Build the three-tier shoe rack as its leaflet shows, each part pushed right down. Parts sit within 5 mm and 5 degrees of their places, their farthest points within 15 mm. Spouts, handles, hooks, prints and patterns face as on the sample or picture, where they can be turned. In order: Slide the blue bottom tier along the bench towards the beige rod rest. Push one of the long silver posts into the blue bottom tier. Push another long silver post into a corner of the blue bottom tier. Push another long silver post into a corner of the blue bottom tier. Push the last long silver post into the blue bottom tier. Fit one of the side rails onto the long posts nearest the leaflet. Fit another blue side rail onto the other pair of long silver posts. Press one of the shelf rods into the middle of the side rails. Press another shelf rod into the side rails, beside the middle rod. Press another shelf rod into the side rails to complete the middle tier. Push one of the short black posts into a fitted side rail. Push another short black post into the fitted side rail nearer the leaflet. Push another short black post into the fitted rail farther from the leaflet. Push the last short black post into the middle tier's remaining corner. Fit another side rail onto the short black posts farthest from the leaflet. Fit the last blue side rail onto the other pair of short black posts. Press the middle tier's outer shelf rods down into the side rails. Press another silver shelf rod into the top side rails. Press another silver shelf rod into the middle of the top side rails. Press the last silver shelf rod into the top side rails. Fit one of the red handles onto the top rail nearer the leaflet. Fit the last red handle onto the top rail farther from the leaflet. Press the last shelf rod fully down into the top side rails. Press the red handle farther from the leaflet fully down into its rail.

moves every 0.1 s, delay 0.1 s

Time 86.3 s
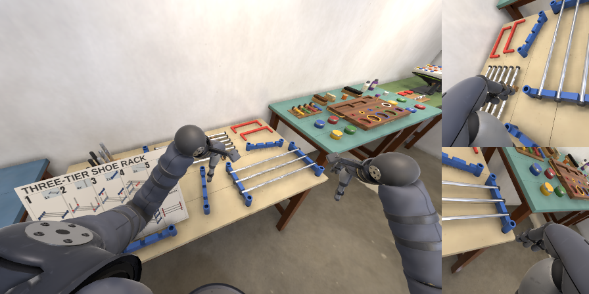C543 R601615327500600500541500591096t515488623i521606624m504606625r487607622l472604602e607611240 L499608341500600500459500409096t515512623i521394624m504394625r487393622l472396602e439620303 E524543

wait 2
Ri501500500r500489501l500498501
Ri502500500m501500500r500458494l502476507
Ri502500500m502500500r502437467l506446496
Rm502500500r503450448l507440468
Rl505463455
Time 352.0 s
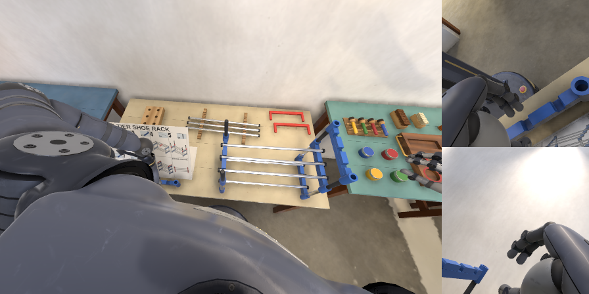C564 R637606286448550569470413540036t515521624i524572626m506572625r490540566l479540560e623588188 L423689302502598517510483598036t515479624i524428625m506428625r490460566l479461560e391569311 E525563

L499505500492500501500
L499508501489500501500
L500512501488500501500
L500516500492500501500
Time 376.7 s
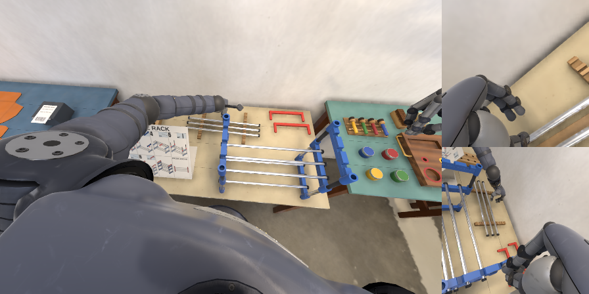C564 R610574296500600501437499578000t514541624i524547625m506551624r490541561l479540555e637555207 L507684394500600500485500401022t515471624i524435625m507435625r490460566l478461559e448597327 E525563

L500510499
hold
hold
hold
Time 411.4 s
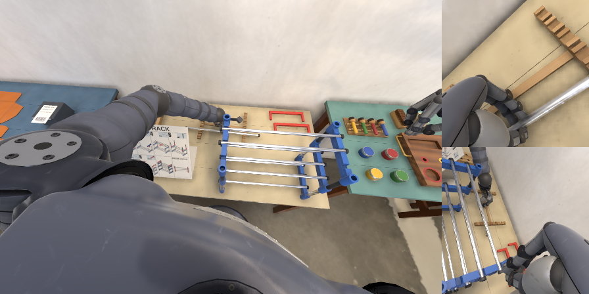C564 R610574296500600501437499578000t513541624i524547625m506551624r490541561l479540555e637555207 L505697376497598479486478403008t515465624i524443626m507443625r490460558l479460554e453589333 E525563

L500458499498505502500
L502450499496509503500r499499499l500499499
L502443499495512504500e485460513
L503438499495515505500e486457511
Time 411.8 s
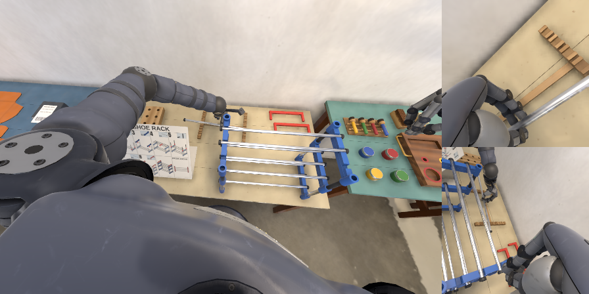C564 R610574296500600501437499578000t513541624i524547625m506551624r490541561l479540555e637555207 L506679376493597477480476405007t515465624i524443626m507443625r490459557l478459552e445577338 E525563

L503437498494516505500r500498499l500499499e488461508
L502436498494516504500e487464505
L502436498494516504500e491465504
L503436498494517504500e493467502
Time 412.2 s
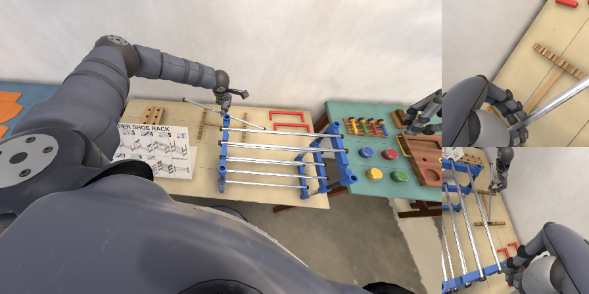C564 R610574296500600501437499578000t513541624i524547625m506551624r490541561l479540555e637555207 L506648375479594473459466415007t515465624i524443626m507443625r490457556l478458551e438556342 E525563

Ri500502500 L503436498493518503500e494470501
L503437498493518502500e497471500
L502437498494518502500
Ri501502500 L503435498494518502500
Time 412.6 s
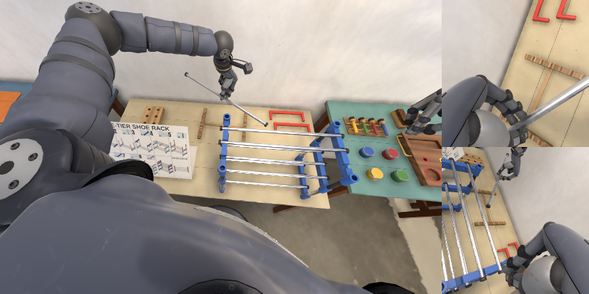C564 R610574296500600500437499578000t513541624i523548625m506551624r490541561l479540555e637555207 L507624374469591471442458430007t515465624i524443626m507443625r490457555l478458551e436546342 E525563

L502437497494519502500
L503437497494520501500
L503437498494520500500e509477499
L504438496494521500500e512474498
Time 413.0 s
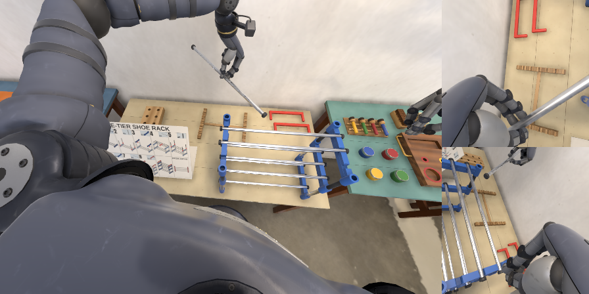C564 R610574296500600501437499578000t513541624i524547625m506551624r490541561l479540555e637555207 L507596373459588475426452453007t515465624i524443626m507443625r490457555l478458551e437537341 E525563

L505438493493522500500
L509445485493524499500
L517455472493525498500
L525470460494525498500
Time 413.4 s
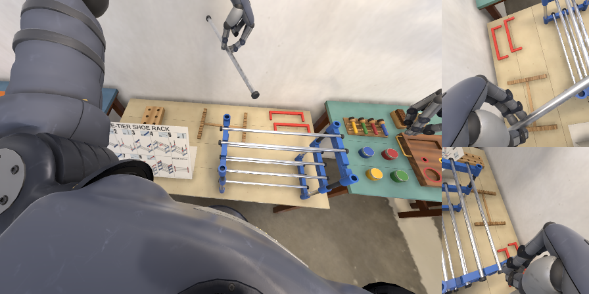C564 R610574296500600501437499578000t513541624i524547625m506551624r490541561l479540555e637555207 L510570370453586482415450484007t515465624i524443626m507443625r490457555l478458551e443527341 E525563

L531485451494524497500e519494500
L533496447494523496500e520497501
L534499446494523496500e523501501
L534500446494523495500e526503501
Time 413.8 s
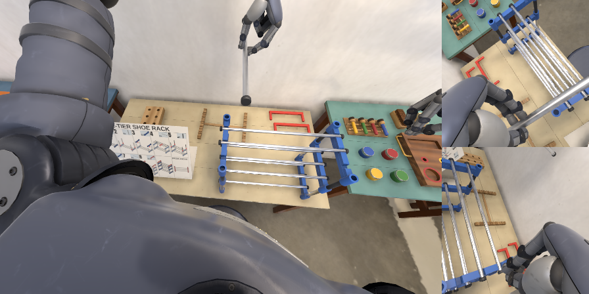C564 R610574296500600501437499578000t513541624i524547625m506551624r490541561l479540555e637555207 L524562347452587493414455525007t515465624i524443626m507443625r490457555l478458551e454525341 E525563

L533501446494523495500e530504500
L533501446494523494500e531503498
L533500445494523494500
L532501447494523493500
